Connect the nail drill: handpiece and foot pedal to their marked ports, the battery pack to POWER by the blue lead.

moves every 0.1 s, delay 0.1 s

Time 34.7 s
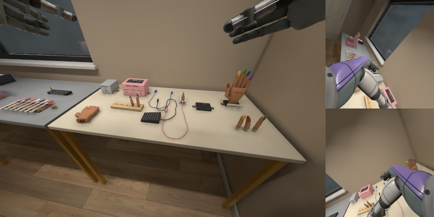C536 R533498311422543546551500586096t515488623i521606624m504606625r487607622e617524265 L436494336539536585591496460096t515512623i521394624m504394625r487393622e391527262 E494536

hold
Lm500502500
Li498500500m500519499r500511501
Li496500500m500544485r500542494
Li495500500m502555462r502563467
Lm502541456r503551448
Li498500500m502518469r503524456
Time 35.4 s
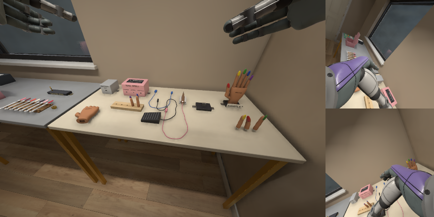C536 R533498311422543546551500586096t515488623i521606624m504606625r487607622e617524265 L436494336539536585591496460076t515512623i517395624m505447599r488449603e391527262 E494536

Lr501504478
Lm500501494r500501493
Lm500500495r500499496
Lr500499497 B503501497
B510505490
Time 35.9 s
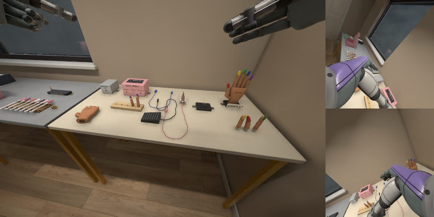C536 R533498311422543546551500586096t515488623i521606624m504606625r487607622e617524265 L436494336539536585591496460072t515512623i516395624m506457575r490460567e391527262 E494536

B519510480
B530516470
B538520461
B545523454
B552525446
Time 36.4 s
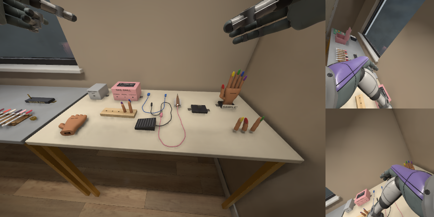C536 R533498311422543546551500586096t515488623i521606624m504606625r487607622e617524265 L435494336539536585592496460072t515512623i515395624m506456574r490460566e391527258 E494536

B556526443
B559528440
B561529438
B559528440
B556527443
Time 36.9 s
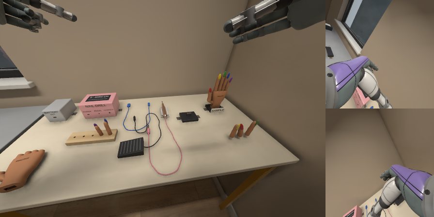C536 R533498311422543546551500586096t515488623i521606624m504606625r487607622e618524264 L436494336539536585592495460072t515512623i515395624m506456574r490460566e392527256 E494536

B552525447
B546522453
B539519460
B530515469
B521511478
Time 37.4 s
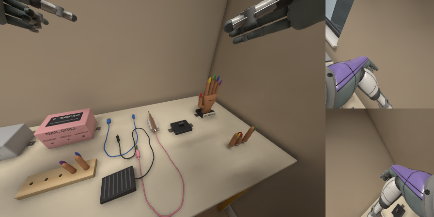C537 R533498311422544546551500586096t515488623i521606624m504606625r487607622e618524264 L436494336539536585591495460072t515512623i515395624m506456574r490460566e392527259 E494536

B512506487
hold
hold
hold
hold
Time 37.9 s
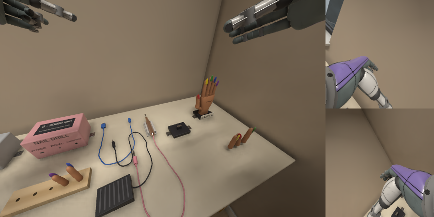C536 R533498311422543546551500586096t515488623i521606624m504606625r487607622e617524265 L436494336539536585591496460072t515512623i515395624m506456574r490460566e391527262 E494536

hold
hold
hold
E501500
E515500
E543500
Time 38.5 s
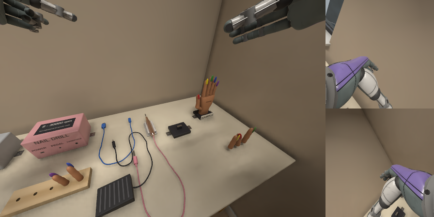C536 R534498311423543546551500586096t515488623i521606624m504606625r487607622e617524264 L436494336539536585591496460072t515512623i515395624m506456574r490460566e391527262 E494536

E578500
E608500
E625500
E628500
E614500
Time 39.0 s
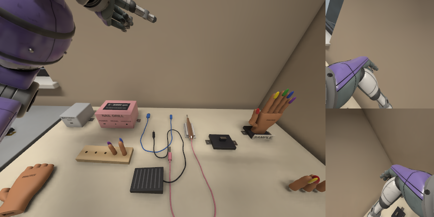C536 R568498286453543577585500553096t515488623i521606624m504606625r487607622e620524206 L493494354574536557562496422072t515512623i515395624m506456574r490460566e419527309 E522536

E586500
hold
hold
hold
hold
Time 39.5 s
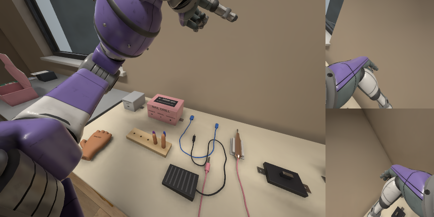C536 R584498258483543589598500519096t515488623i521606624m504606625r487607622e605524165 L539494349589536527530496405072t515512623i515395624m506456574r490460566e454527333 E543536

hold
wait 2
L503501502505501500500t500496501i500503501
L505502504511501500500t500491501i500509501
L507503506516502501500t500489501i500511501
L509504507520503502500t500488500i500512499
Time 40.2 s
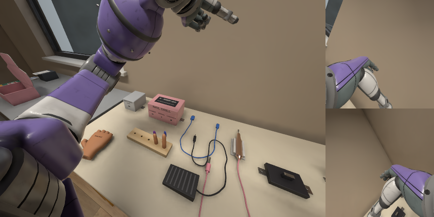C536 R585498258483543589598500518096t515488623i521606624m504606625r487607622e605524165 L540494350590534529529503404065t515508624i516399625m506456574r490460566e453529333 E543536

L510505507524503503500t500489495i500513490
L511506505526504505500t500488488i500514484
L511507503526504507500t500488484i500511485e485510498
L510508501527505508500t501491487i501510492e483509497
L509509499526505509500t501490492i501509497e485507496
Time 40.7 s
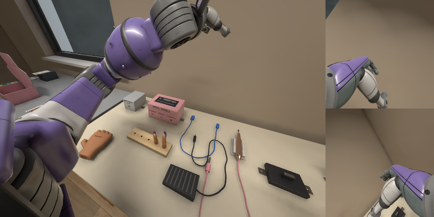C536 R585498258483543589598500518096t515488623i521606624m504606625r487607622e605524165 L546496353589527536521547414034t516488614i516421610m506456574r490460566e446535332 E543536

L508510498526505510500t500496498i500501499
L508511496525506511500t501488497i502509497m500500498r500500498
L507512495525506512500t500497500i500502500m501500500r500500499
L506512493524507512500m500500501r500500501
L506513491524508513500t500502501m500500501r500500501
